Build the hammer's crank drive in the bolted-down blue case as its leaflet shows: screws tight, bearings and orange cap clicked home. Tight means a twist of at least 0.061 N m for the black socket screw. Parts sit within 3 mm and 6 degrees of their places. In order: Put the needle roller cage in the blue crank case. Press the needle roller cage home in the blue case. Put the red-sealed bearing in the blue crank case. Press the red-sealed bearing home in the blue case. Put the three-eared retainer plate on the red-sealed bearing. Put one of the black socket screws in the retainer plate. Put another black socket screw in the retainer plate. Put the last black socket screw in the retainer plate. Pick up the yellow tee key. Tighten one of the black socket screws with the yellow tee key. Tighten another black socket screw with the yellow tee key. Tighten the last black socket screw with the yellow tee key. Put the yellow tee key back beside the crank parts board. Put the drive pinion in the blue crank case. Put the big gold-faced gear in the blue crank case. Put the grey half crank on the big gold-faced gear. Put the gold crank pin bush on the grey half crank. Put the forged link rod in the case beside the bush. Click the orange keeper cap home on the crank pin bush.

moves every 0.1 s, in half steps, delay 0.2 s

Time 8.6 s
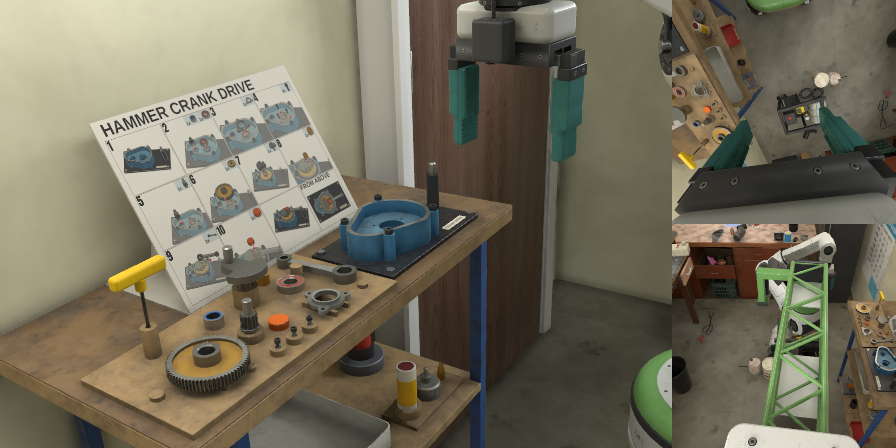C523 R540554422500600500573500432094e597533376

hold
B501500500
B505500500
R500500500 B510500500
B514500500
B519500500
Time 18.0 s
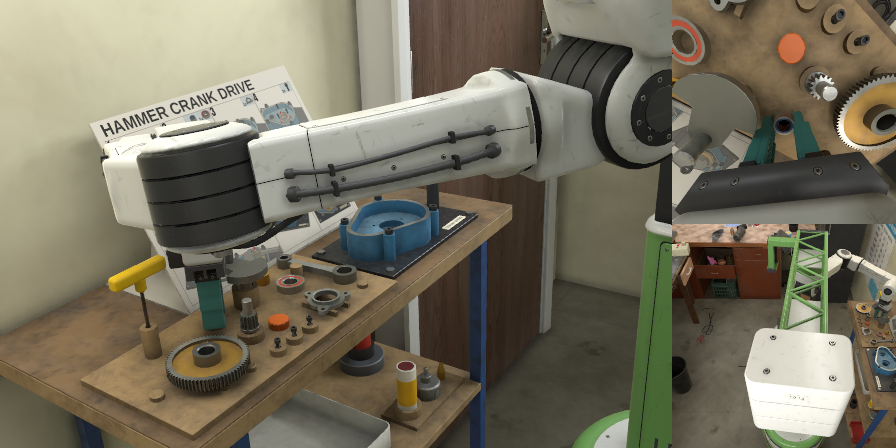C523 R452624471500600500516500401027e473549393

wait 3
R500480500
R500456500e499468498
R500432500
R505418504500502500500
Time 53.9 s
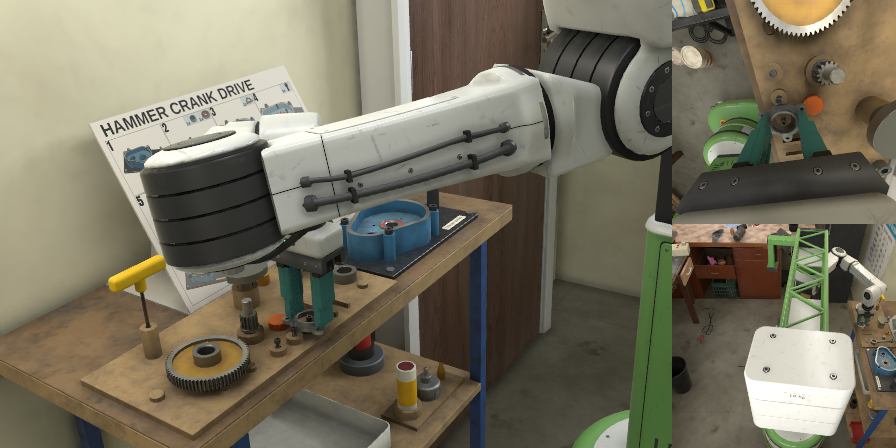C523 R484622465499600500419500559038e476549384

R500474500
R502476499
R500484500
hold
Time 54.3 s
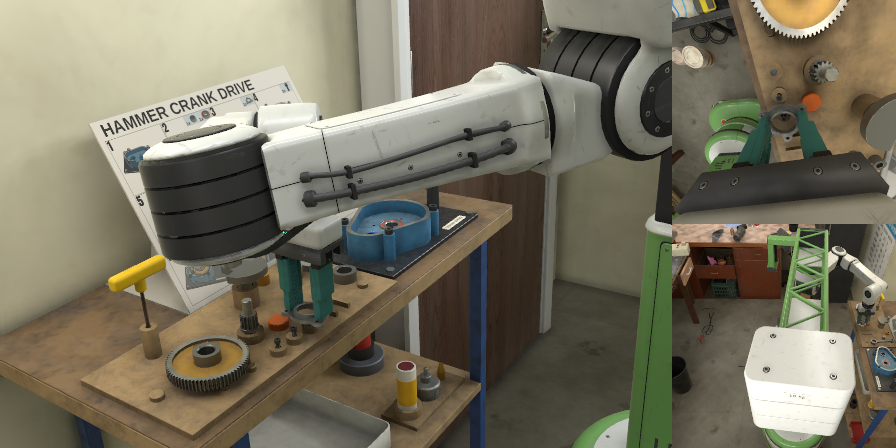C523 R484618465500600500420500559038e476547384

hold
hold
R499514498
R499526498
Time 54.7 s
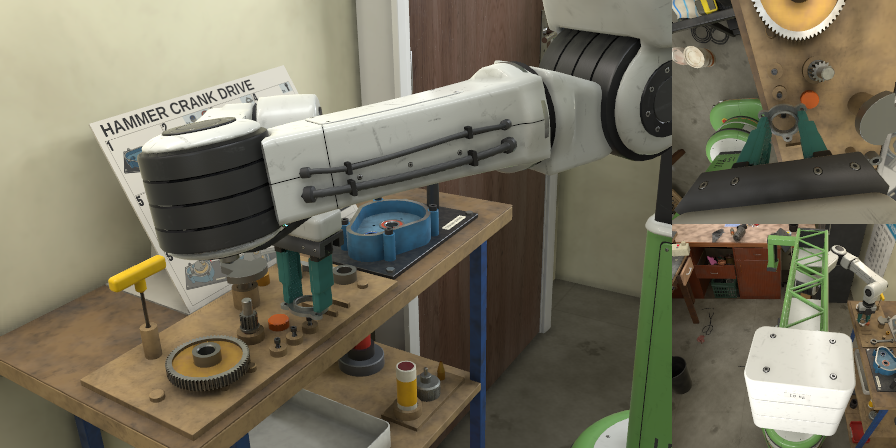C523 R484616465500600500420500559038e476546384

R499526498
R502518499
R502510499
R500504500
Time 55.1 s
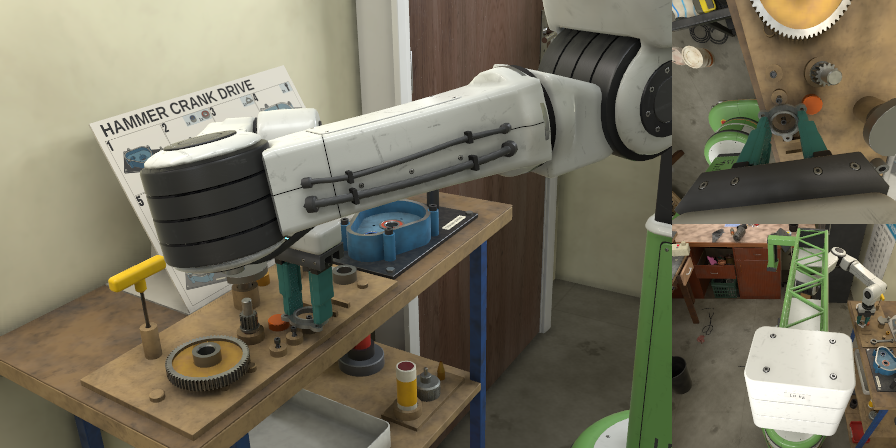C523 R484621465500600500419500559038e476549384

hold
hold
R500498500
R500496500
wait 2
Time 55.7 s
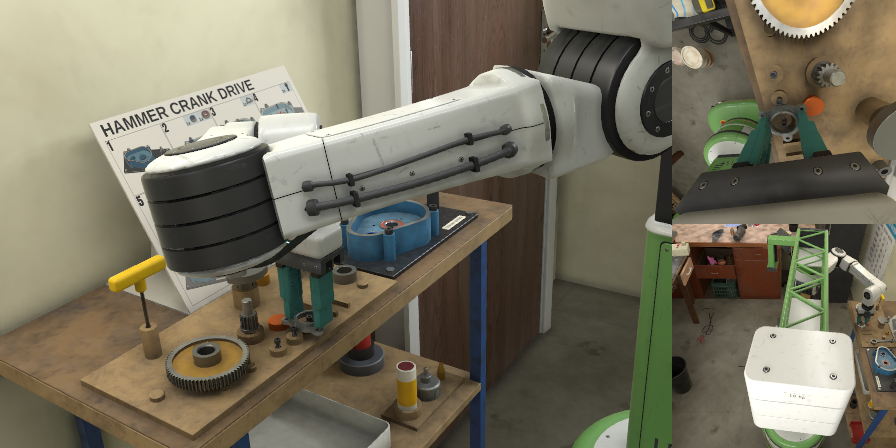C523 R484621465500600500420500559038e476549384

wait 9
R500490500
R500482500
R500476500e499484498
R501476502e498478497
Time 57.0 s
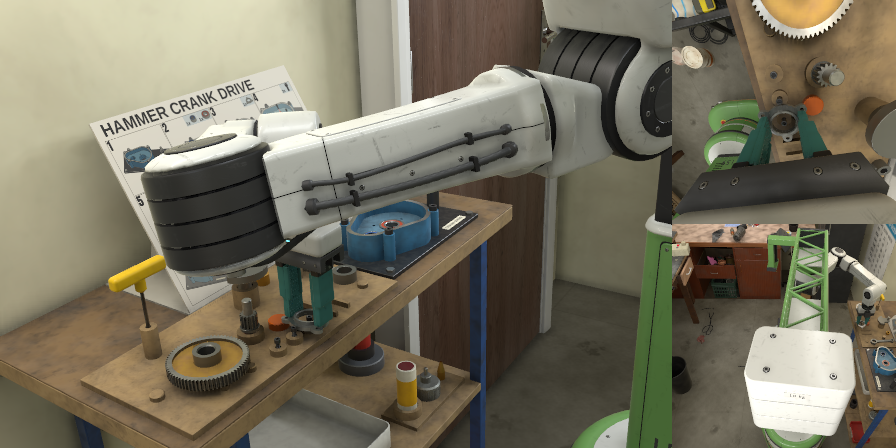C523 R484620465500600500420500559038e476549384

R501484502
hold
hold
R501514502
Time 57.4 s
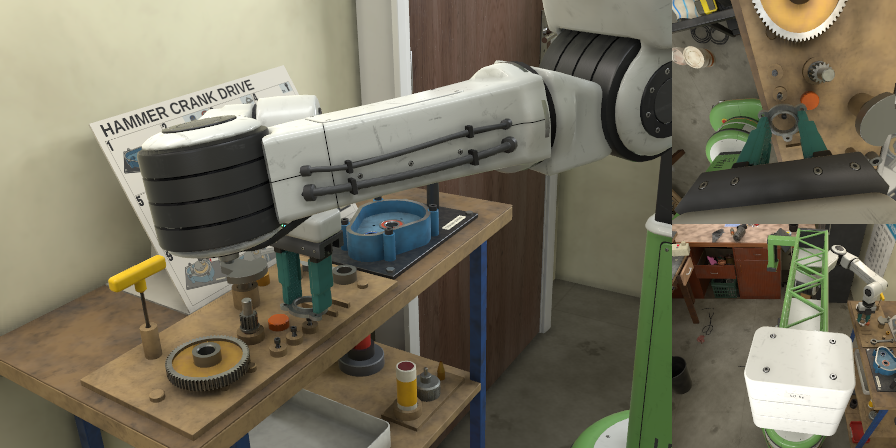C523 R484616465499600500420500559038e476545384

R504526502
R503526500
R500518500
R500510500
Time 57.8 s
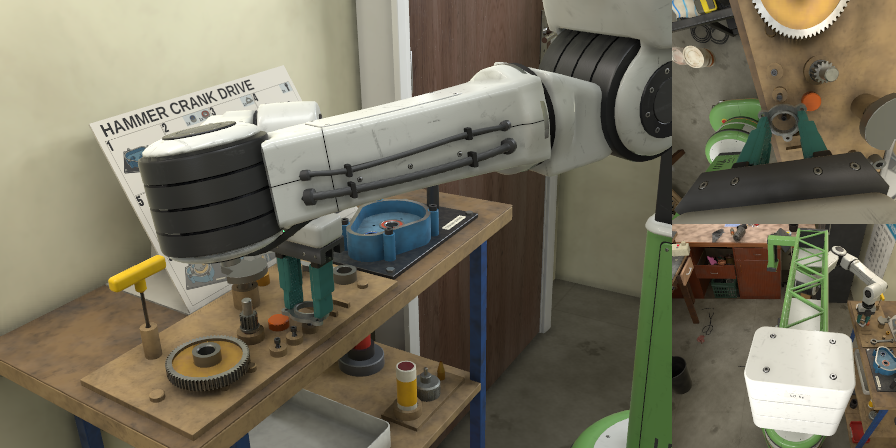C523 R484619465500600500420500559038e476547384

hold
hold
R500500500
hold
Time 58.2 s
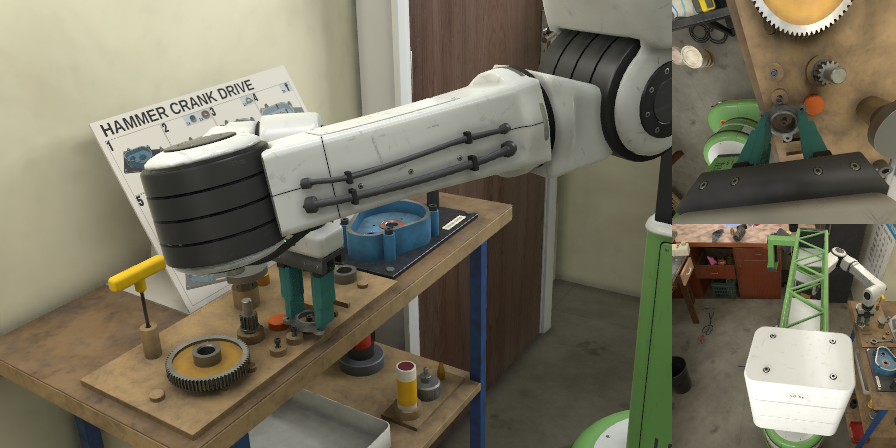C523 R484622465500600500420500559038e476549384

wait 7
R500480500
R504458505
R512444526502498499500
R522444551e481472549
R531458574502500496500e476482579
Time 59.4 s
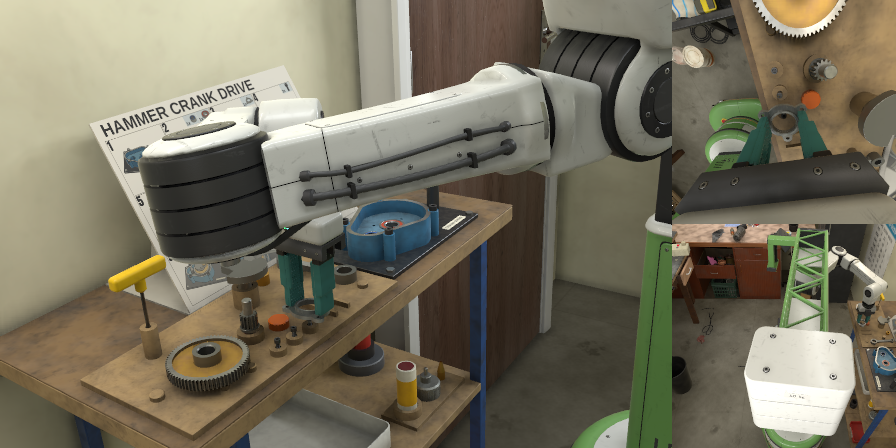C523 R485616466500600500419500559038e475547384

R537478589e475496595
R540492597503502498500e479502604
R542496598
R542498595503500498500
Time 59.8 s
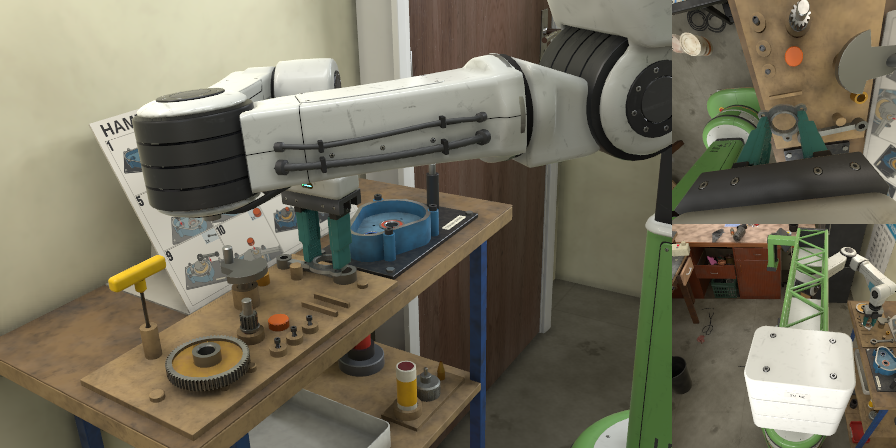C523 R492608483502600501419501559038e471543399

R542498595
R540500597504500499500e505502602
R542500598
R540500597504500499500
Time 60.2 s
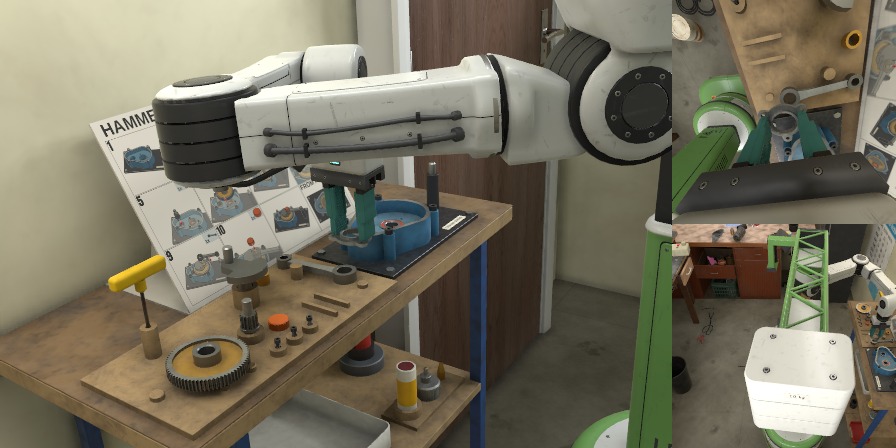C523 R501608503503600503419501559038e469545422

R542502595503500498500
R541508594503500498500e527510592
R539520588e531508586
R527534564503500500500
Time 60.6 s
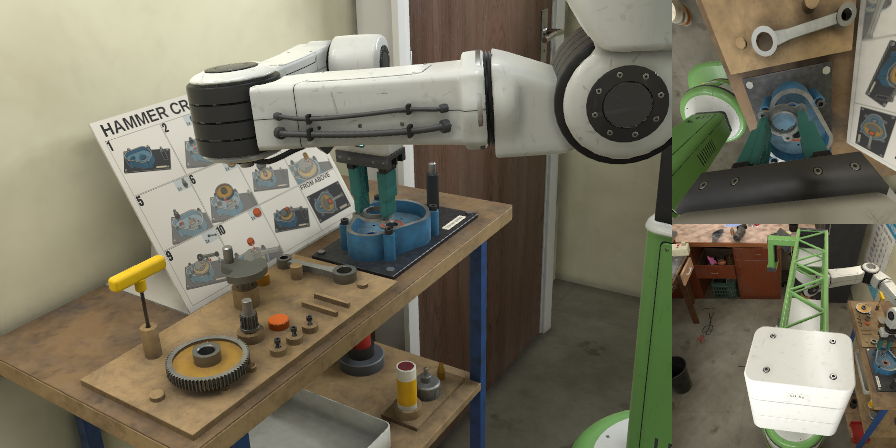C523 R510609524504600505419501559038e473547444

R515540538
R506530515
R502514503502500499500
hold
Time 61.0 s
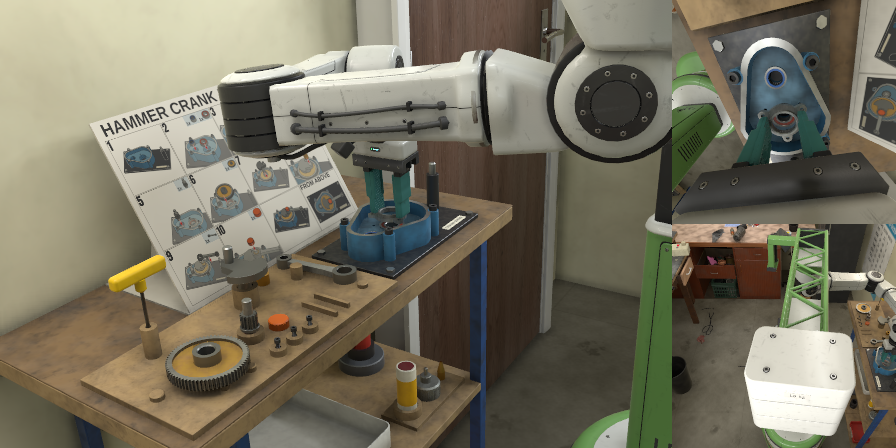C523 R515616536504600506419500559038e478550458

hold
R500500500
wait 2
R500504500
R500508500
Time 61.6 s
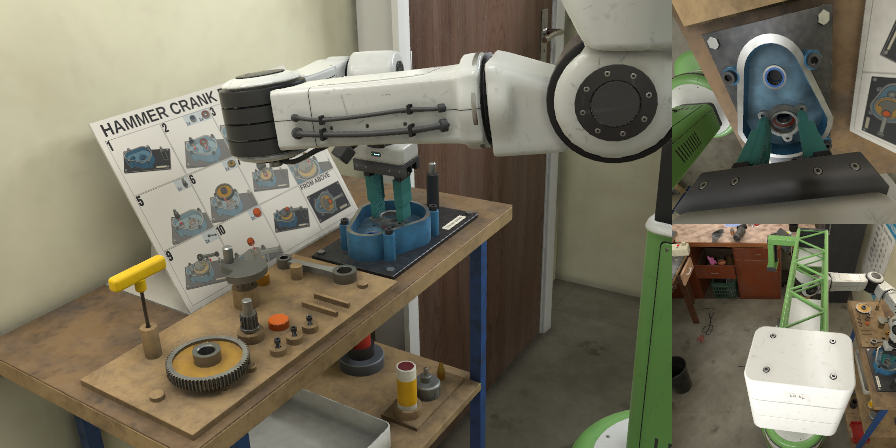C523 R515617536505600506419500559038e478551458

R500510500
R500510500
R500508500
R500504500
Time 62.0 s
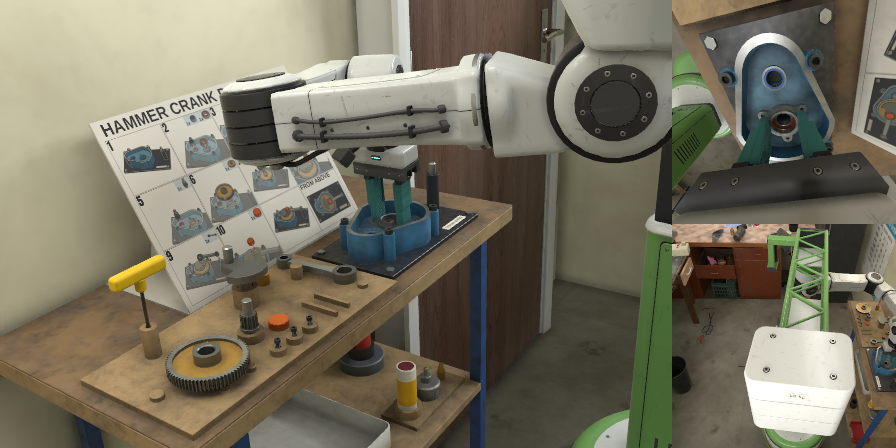C523 R515618536505600506419500559038e479552458

hold
hold
R500500500
hold
hold
hold
R500500500500500500510
R500500500500500500507
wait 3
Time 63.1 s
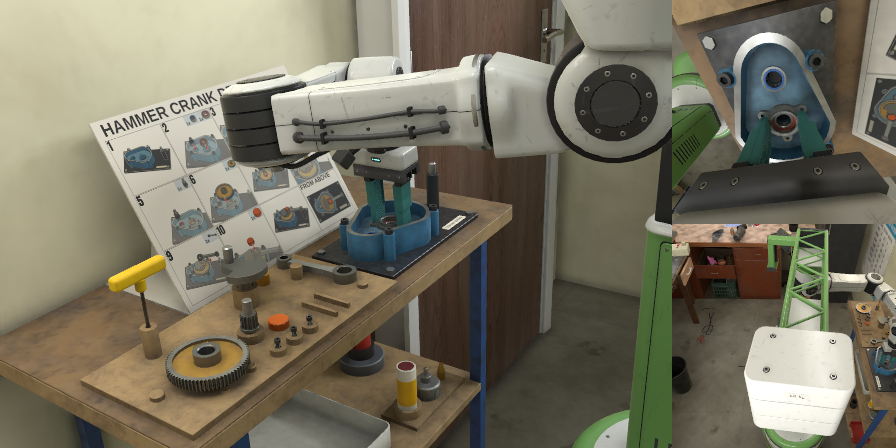C523 R515619536505600506419500559041e479553458

hold
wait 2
R500486500
R499472496
R490462473
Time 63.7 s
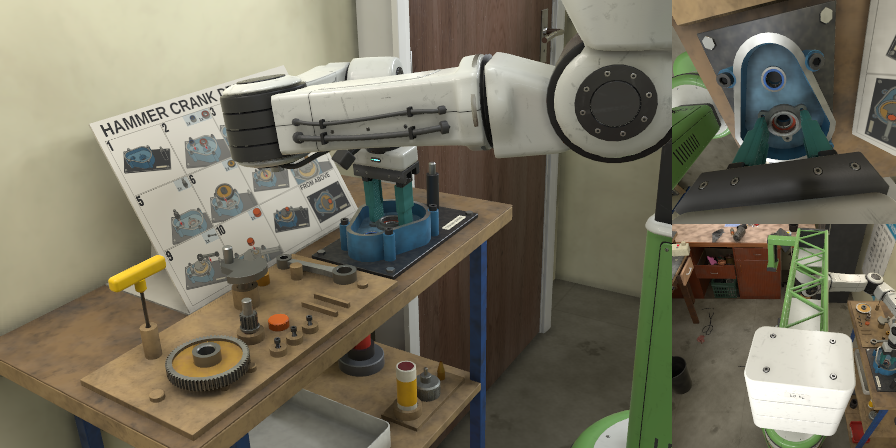C523 R515619537505600506419500559045e479553458

R477460445498500501500
R466470423497500502500e471474430
R461484409e471482412
R458492405497500502500e474492403
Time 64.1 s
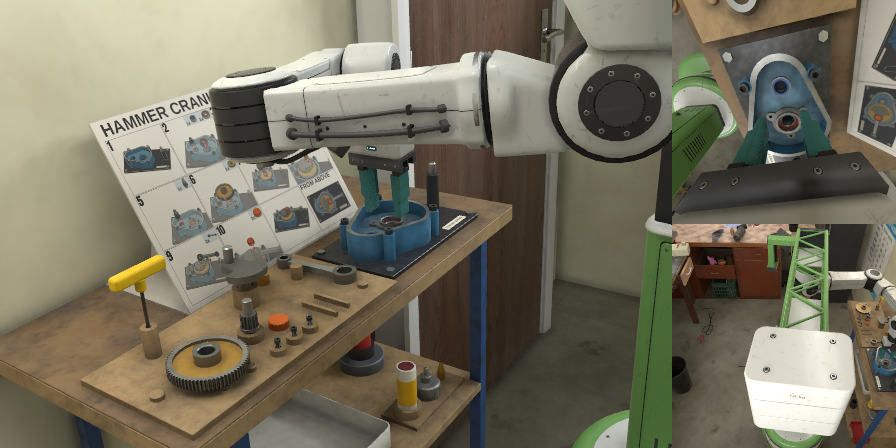C523 R513612531504600506419500559045e476549452

R458494402e481492402
R460496403496500501500e487492403
R460496403496500501500e492490400
R458496405e499490400
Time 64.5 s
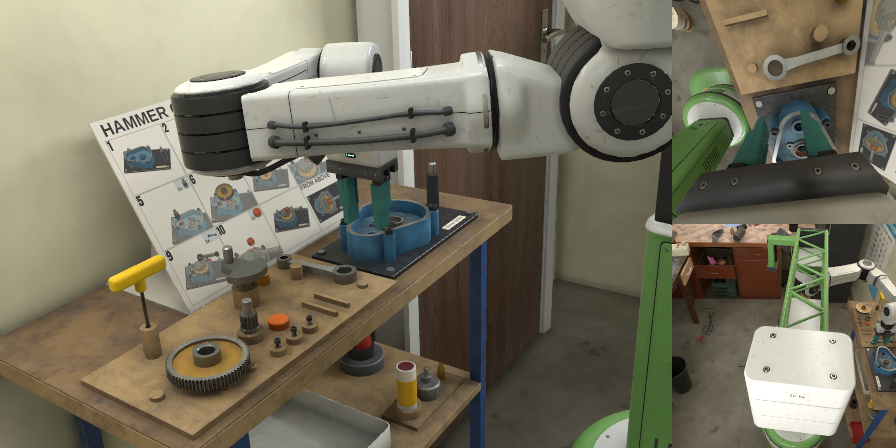C523 R504609511503600505419499559045e470546432

R457494403497500502500e505488398
R458494402e512486397
R460496403497500502500
R460502408
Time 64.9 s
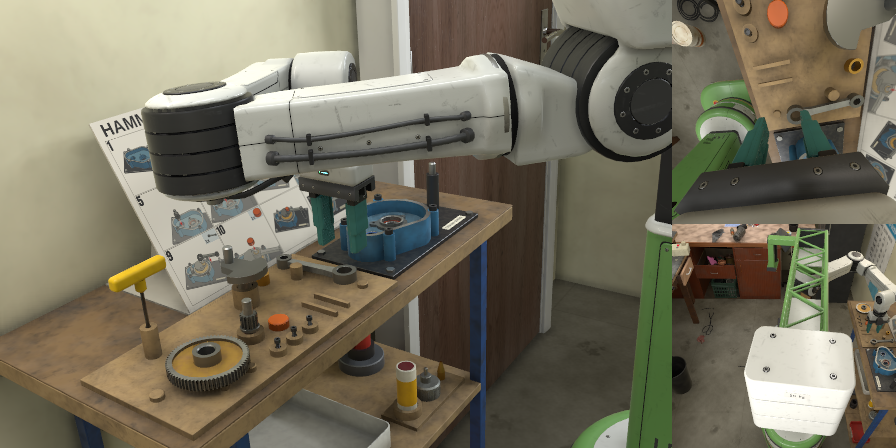C523 R495608490502600503419500559045e469544409

R465506417496500501500
R475518439
R484524465
R493518483
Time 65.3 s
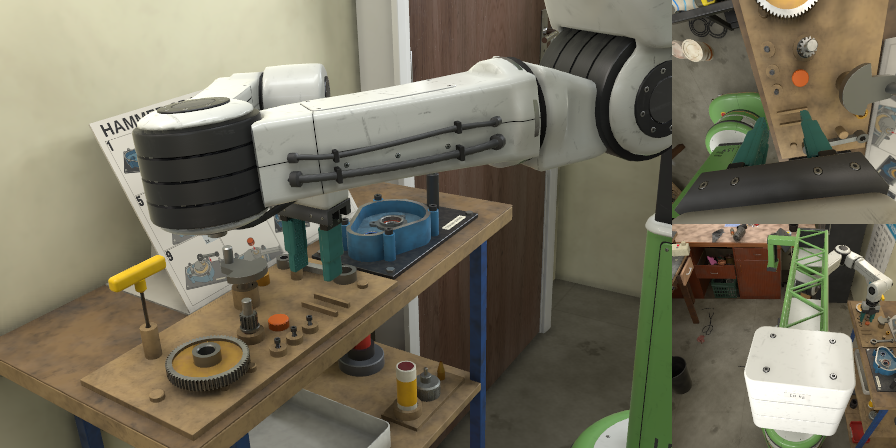C523 R486609470501600501419500559045e474543388

hold
hold
hold
hold
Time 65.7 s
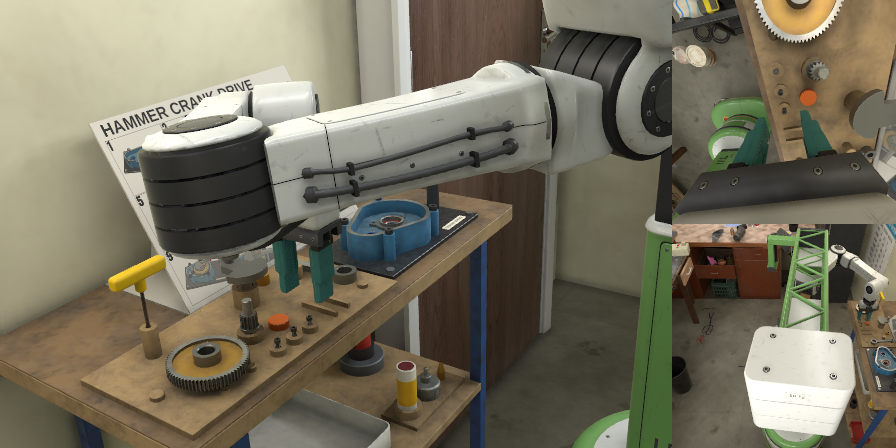C523 R484612465501600500419500559045e476545383

R500506500500500500476
R500512500
R500518500e500504503
R500520500
R500520500
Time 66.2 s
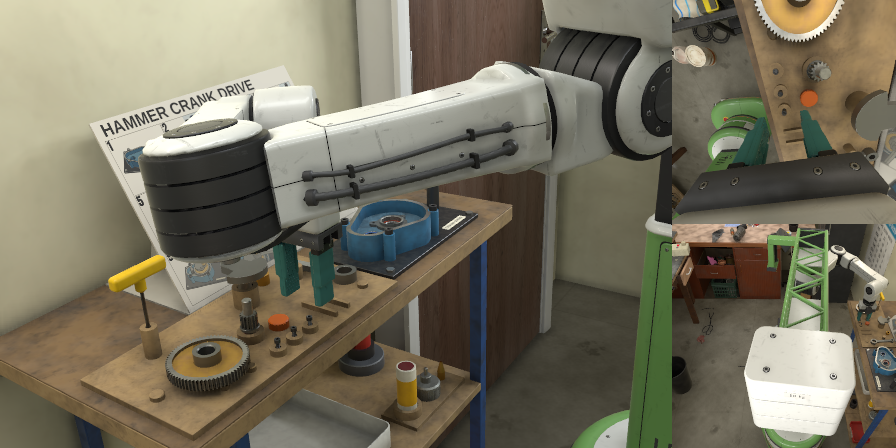C523 R484614465501600500419500559041e476546383

R500518500
R500520500
R500520500
R501516502
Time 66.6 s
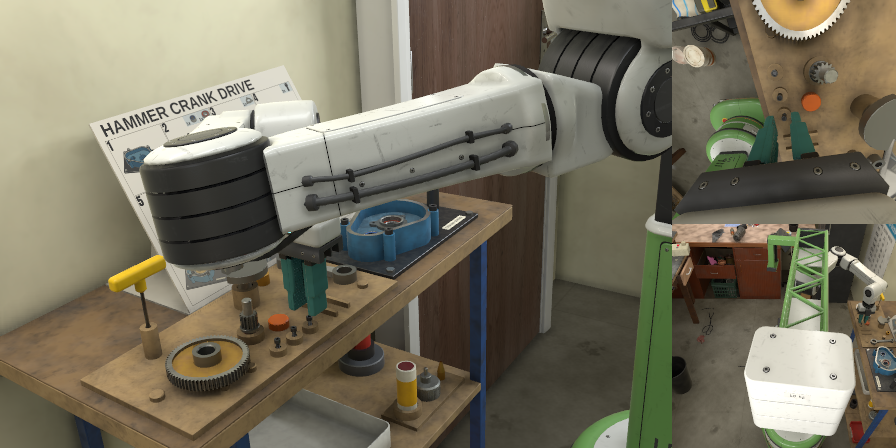C523 R484618465501600500419501559021e476548383

R501510502
R500506500
hold
hold
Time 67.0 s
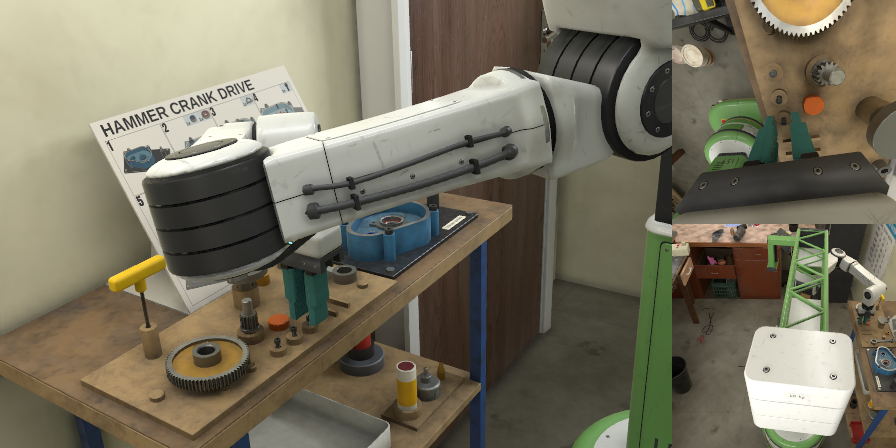C523 R484622465501600500419501559021e476550384

hold
R500498500501500502478
hold
hold
hold
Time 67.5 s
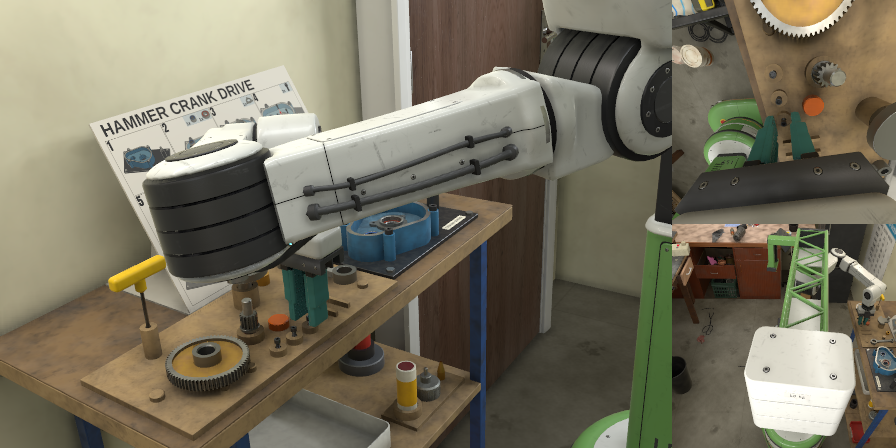C523 R484622465500600501419500559021e476550384

hold
hold
hold
hold
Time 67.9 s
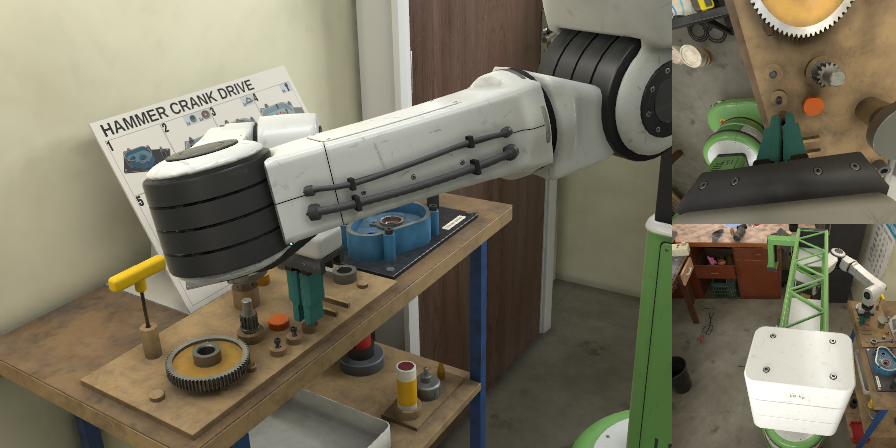C523 R484622465500600501419500559007e476550383

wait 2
R502480499
R504460505
R512450531e485468531
R526454560
R537468582
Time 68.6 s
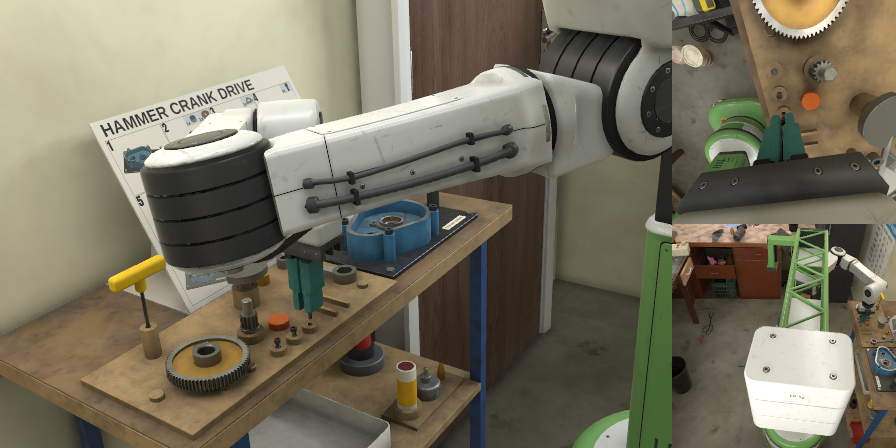C523 R485616466500600501419499559007e476548383

R543484593
R546492600e479500614
R546494600e488498620
R544494599e495500612
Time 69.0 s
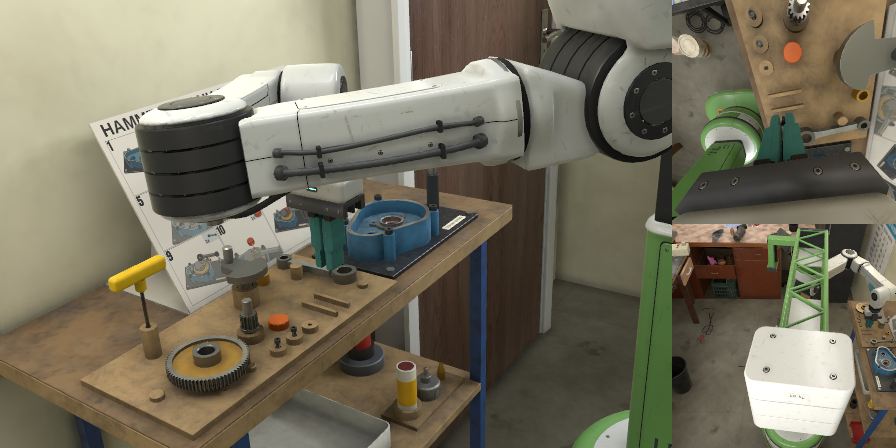C523 R493610484500600500419500559007e470545401

R543494597500498500500e503502609
R544494599e510502609
R544494599e517498609
R544494599e524502604
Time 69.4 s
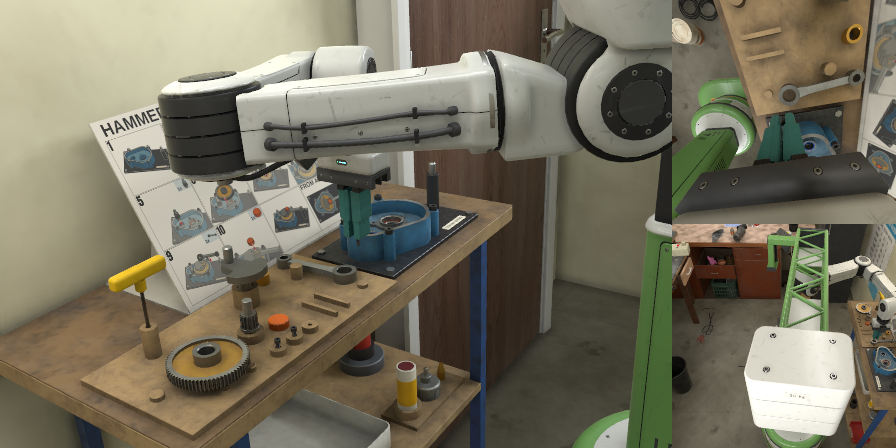C523 R502609505500600500419500559007e469545427

R544492599e531500604
R544494599e537496602
R544500594e541502594
R536514580e538510573
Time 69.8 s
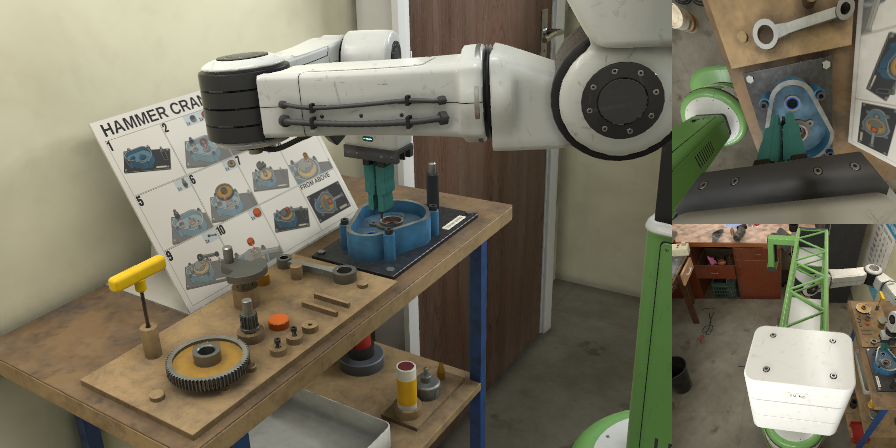C523 R512608527500600499419500559007e475545450

R527530562e533518555
R515534534e520520530
R505524511e506514508
R500510500
